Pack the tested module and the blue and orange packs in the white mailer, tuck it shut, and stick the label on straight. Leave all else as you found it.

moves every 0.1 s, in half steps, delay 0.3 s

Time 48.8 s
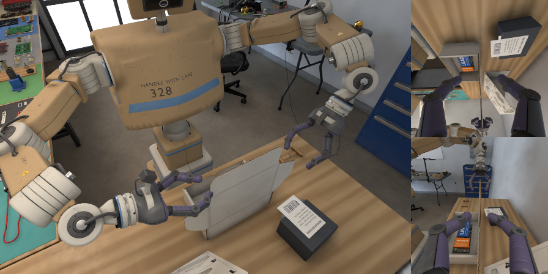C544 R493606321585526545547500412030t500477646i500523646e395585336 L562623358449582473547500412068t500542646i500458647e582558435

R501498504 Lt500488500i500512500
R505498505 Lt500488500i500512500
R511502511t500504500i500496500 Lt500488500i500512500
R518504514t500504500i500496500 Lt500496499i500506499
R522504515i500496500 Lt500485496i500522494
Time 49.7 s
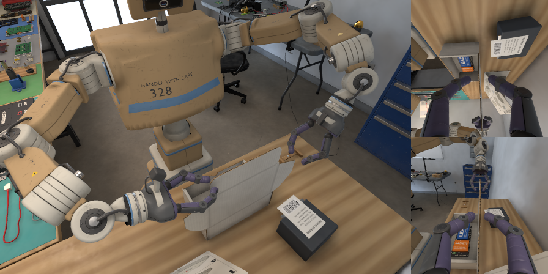C544 R498607323585526545547500412015t500484646i500516646e397587336 L562623358449582473547500412024t500521644i500481645e582558435

R501498506500500498500t500504500i500496500
R499496504498500498500t500504500i500496500
R497498506494500497500t500504500i500496500
R494498513478500489500t500504500i500496500
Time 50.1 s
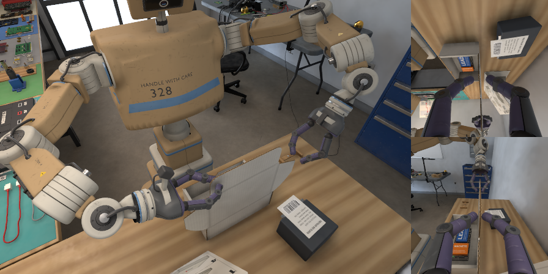C544 R500608325585526545547500412006t500489646i500511646e398588336 L562623358449582473547500412025t500522645i500480646e582558435

R488502520461500479500t500504498i500492497
R485506526444500469500t500515491i500475485e441524512
R484512530431500462500t500526483i500461471
R482518531424500459500t500529480i500458466
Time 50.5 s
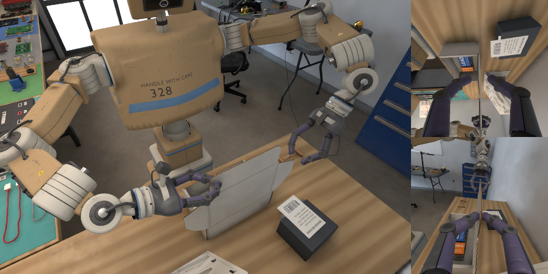C544 R500608326587526542547487412000t500493646i500509647e396589337 L562623357449582473547500412029t500523646i500477647e582558435

R483526528422500458500t500528481i500458467
R487534522422500458500t500527482
R488542518422500460500t500526483
R491548511422502460500t500525483
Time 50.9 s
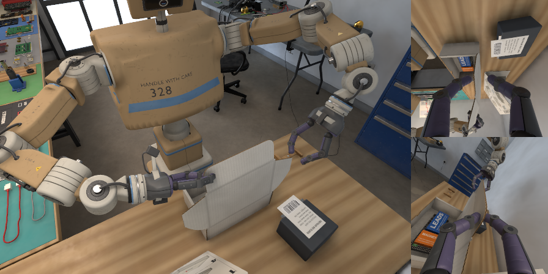C544 R497609332593519530535434434000t500495644i500508646e382595340 L562623358449582473547499412029t500523646i500477647e582558435

R495548507422502460500e496536513
R496544502420500458500
R500542498420500458500
R501538494429502463500
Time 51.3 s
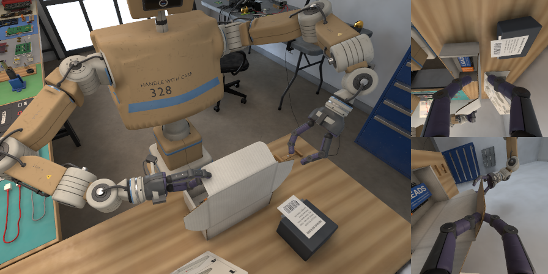C544 R495616335597504523509402482000t500496644i500509646e375603344 L562623358449582473547500412030t500523646i500477647e582558434

R501534492437502468500i500457466
R501524494457502477500
R501516496474500487500
hold
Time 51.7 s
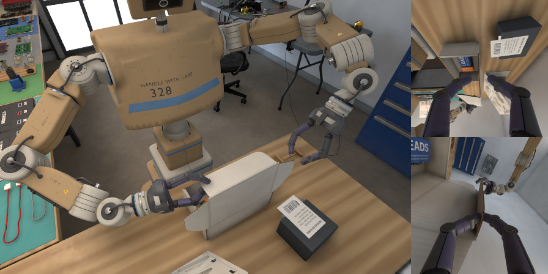C544 R495623334596489525480409536000t500496644i500508646e378611346 L562623358449582473547500412030t500523646i500477647e582558434

R498504500496502501500
hold
hold
R496498501511500507500t500519488i500465476
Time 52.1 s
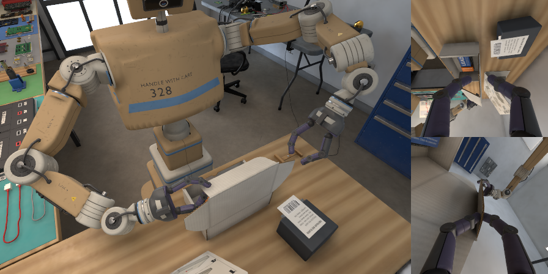C544 R496626334595484527472418550000t500496644i500508646e382614346 L562623358449582473547500412030t500523646i500477647e582558434

R496492502524500515500t500507497i500487494
R495482505543500525500t500499500i500501500
R491476505561498535500t500497500i500503500
R491468505570498540500t500495500i500504500e477460493
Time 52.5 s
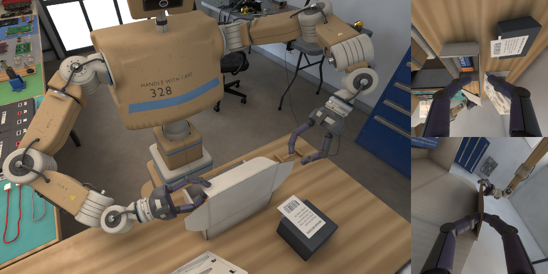C544 R496625334596486526475415546000t500495644i500508646e381613346 L562623358449582473547500412030t500523646i500477647e582558434

R488464502570500540500t500484501i500512499e481458492
R479466497561500535500i500513499e481462494
R470470490550500530500t500489501i500512499
R466474486523498523500i500504500
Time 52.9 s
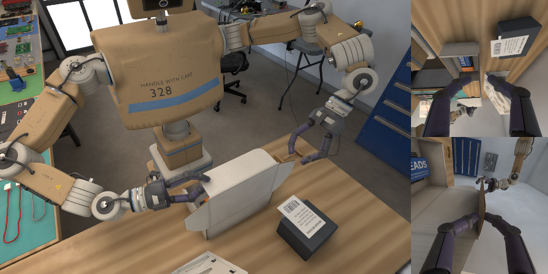C544 R494620334597499523498400504007t500491644i500515647e376608346 L562623358449582473547500412030t500523646i500477647e582558434

R464478484494494517500t500498501i500499501
R471486481459488513500
R479494478435482508500
R487496477422476508500
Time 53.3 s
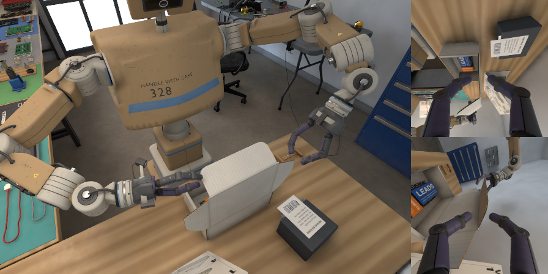C544 R488615332596512524518404477032t500478646i500526646e371600345 L562623358449582473547500412030t500523646i500477647e582558434

R489498479420474508500i500499500
R491498479420470508500
R492498481422466508500
R492500481427462509500e541436487
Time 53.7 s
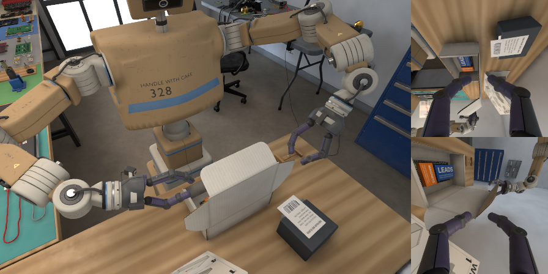C544 R484615327592528527524404518031t500477646i500524647e371590343 L562623357450582473547500412030t500523646i500477647e582558434

R492500481429458511500
R494502481429454513500
R494506481433452513500
R495510478439446514500
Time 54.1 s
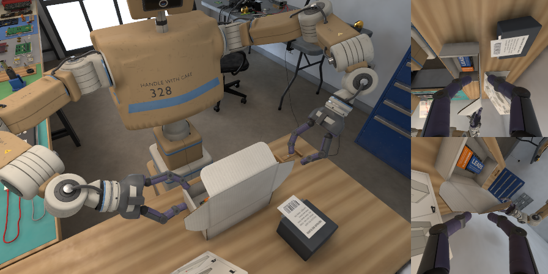C544 R482616322583548527516432571030t500477646i500523647e377579341 L562623358450582473547500412030t500523646i500477647e582558435

R497514478443442515500
R502516482451444514500
R504516485461450513500
R503512494475464509500
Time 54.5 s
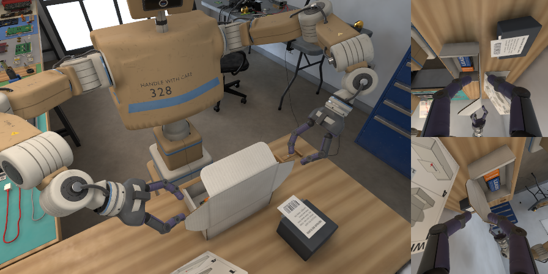C544 R479619316566570527484479596030t500477646i500523647e388566339 L562623358450582473547500412030t500523646i500477647e582558435

R504506498487478506500
R500504502494492503500
hold
hold
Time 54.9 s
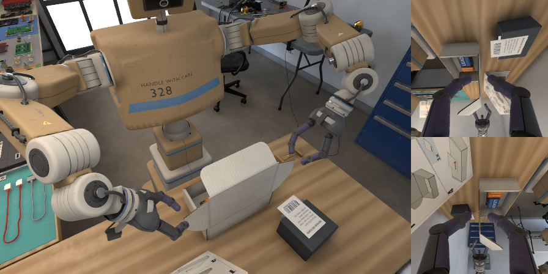C544 R480622313552581527456498590030t500477646i500523647e404557341 L562623358449582473547500412030t500523646i500477647e582558435

hold
R503500506500502500500t500505500i500494500 L494502501t500495500i500505500
R505506509500504500500 L492506499
R507514511500504498500t500506500i500494500 L488514498500498500500i500506500
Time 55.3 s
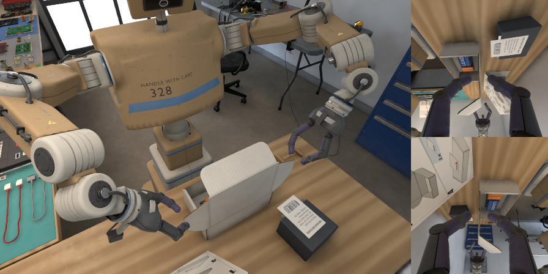C544 R480623313550582527453500588030t500477646i500523647e406557341 L562623358449582473547500412030t500523646i500477647e582558435

R512518513500506498500t500505500i500494500 L483518496t500495500i500506500
R514518512t500505500i500494500 L481520496i500506500
R511518511t500505500i500494500 L484518498t500495500i500506500
R507514509t500505500i500494500 L488512500500498500500t500495500i500506500
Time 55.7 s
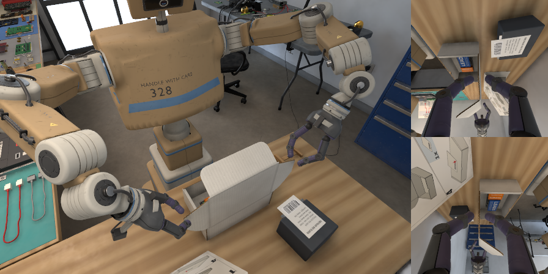C544 R482625315551582526455500589019t500482646i500517647e405558340 L560625357450582473547500412020t500519646i500483647e582559434

R505506507t500505500i500494500 L494508501t500495500i500506500
R501500504t500505500i500494500 Lt500495500i500506500
R499498504500502500500t500506500i500494500 L498498502t500495500i500506499
R497498506500508500500t500506497i500491495 L495498505500494500500t500495500i500502499
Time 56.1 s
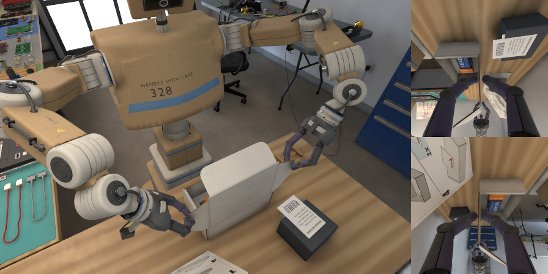C544 R484629316552582525456500590006t500489646i500511647e405561339 L558629356450582472548500412007t500512646i500489647e582561433

R495498511500516500500t500518490i500473484 L491498509500484500500t500494497i500511495
R495500521500534500500t500528481i500460469 L484498518500464500500t500483490i500528483
R492498531500554500500t500530479i500458466e438506502 L477498527500446500500t500473482i500541469
R493496541500568500500i500458466 L470496530500432500500t500470479i500543465
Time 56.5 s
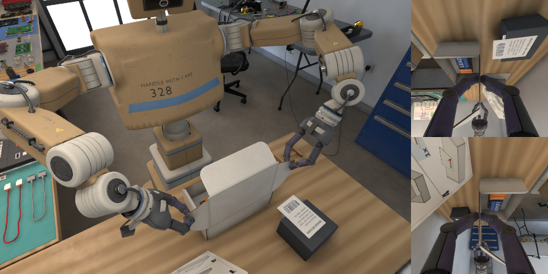C544 R484629316553582523460500592000t500492646i500507647e404561339 L557629356451582471551500414000t500508647i500492647e583562434

R500494544500574498500 L465494527500424500500i500542467
R506494546500576498500 L458494519498420502500e498490502
R512496543500574498500 L455496514498422502500t500471480
R519496542500572500500 L455498508500426500500
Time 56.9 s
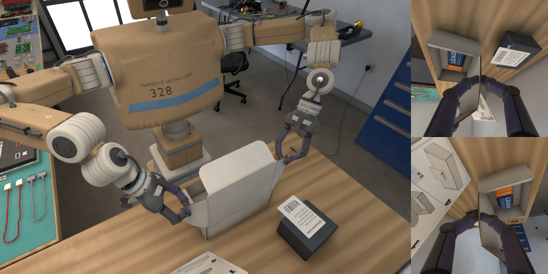C544 R483630322557582500501500600000t500493645i500506646e391562340 L553630361468583454582500443000t500507645i500495646e591565445

R523498537500566500500e604456513 L456498502500430500500
R527496535500562500500 L455496496500436500500e411452406
R530496532500560500500 L455496492500440498500e388438409
R534496528500556500500e627460550 L458496487500442498500e373434423
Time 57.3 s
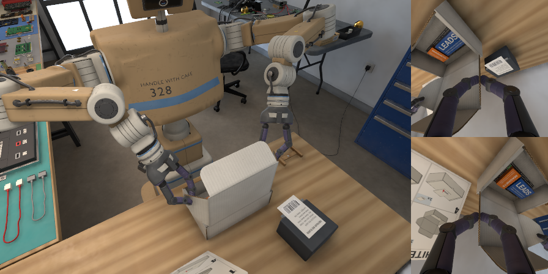C544 R485629330549582470552500585000t500493645i500506646e397558340 L545629363497582443600500495000t500507645i500495646e587561441

R533496524498552500500e619458565 L462496485500446498500e371446440
R526496517498540500500e590466561 L470496486500458498500e394464459
R520496514500528500500e562484543 L481496490502470500500e422478476
R513496508500514500500 L489496493502484500500e458488489
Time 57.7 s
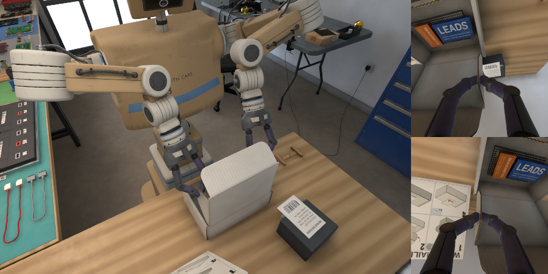C544 R490630334535582455580499560000t500494645i500506646e422549347 L538629361519582446594501534000t500507645i500495646e565549423

hold
hold
hold
R496496501500490502500t500516492i500475486 L501496504500510500500t500484492i500524486
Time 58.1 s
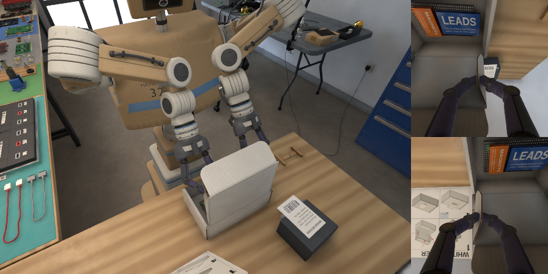C544 R494629336524582448591499541000t500494645i500506646e436544357 L535629359531582452584500555000t500507645i500494646e549543418

R490496497500480502500t500501500i500499500 L507496509500520498500t500499500i500501500
R479496495500466502500t500498500i500502500 L518496514500534498500t500502500i500498500
R470496490500456502500t500496499i500504499 L526496517500544498500t500504500i500496500
R466492486500452502500t500490499i500511499 L531492518500548500500t500510499i500489499
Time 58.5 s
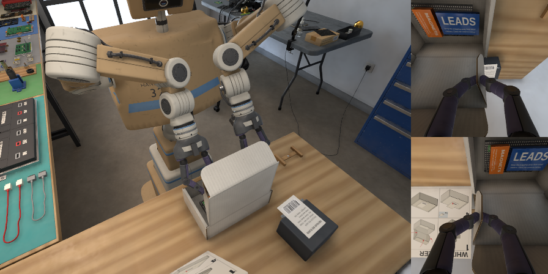C544 R493629336526582449590500544000t500493645i500506646e435544356 L535629359529582451586501552000t500507645i500494646e550543418

R466486484500454500500t500475500i500524500 L531486520500544500500t500525500i500476500
R466476488502468500500t500463499i500530501 L529476524500532502500t500533499i500474500
R464466488504482499500t500475500 L527464525501518506500t500522500
R467452480512502500500t500491500i500513500e444486507 L531448518504500516500t500505500e538492562
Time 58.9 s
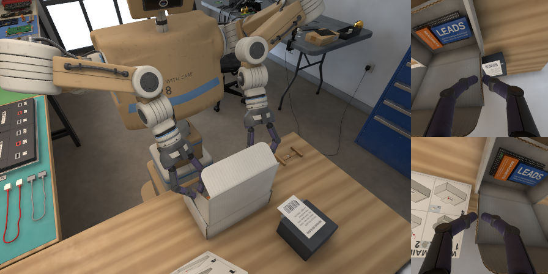C544 R489629334538582457574501567007t500487645i500511646e418545348 L540629362516582445596500527007t500513645i500490646e566544427

R474444469524520501500t500503501e467480512 L531438508510486529500t500496501e530492559
R491446463536538501500 L525436491516480544500i500499500e523502537
R511452460547554502500 L515438476521478554500
R530462468549564504500 L498454468527484551500t500499500
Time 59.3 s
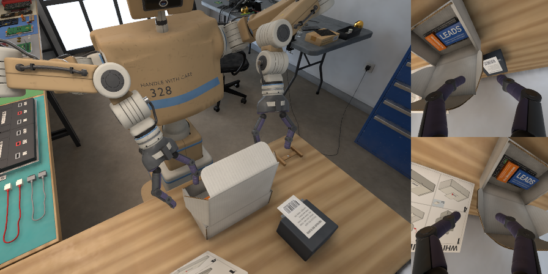C544 R482622331544583466565497576067t500456645i500539647e401545346 L546622366504583444599505513060t500541645i500465646e578544442

R544470478549568502500 L482472468526494543500
R549478488545568502500 L477486477520500530500
R545484492539564503500 L480494486512502519500
R534490498527548503500
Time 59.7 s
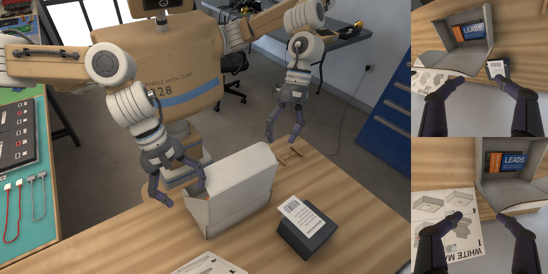C544 R483613323533592481587479544064t500460646i500540647e407542348 L548610362481588456589535530057t500537646i500464646e581544445

R518496500516530500500e546506516 L494498501502500502500
R506500501508516499500 L496498502
hold
hold
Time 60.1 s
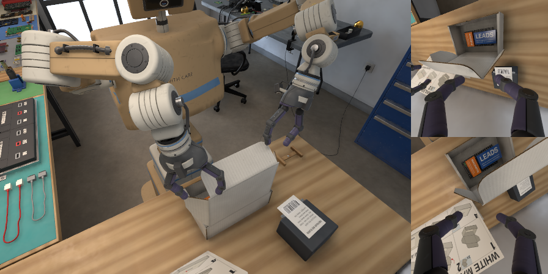C544 R493609321525597495597474496064t500460646i500540647e426544352 L545608358467588465583545534056t500537646i500464646e578546439

hold
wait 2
R496498502
R494498501
hold
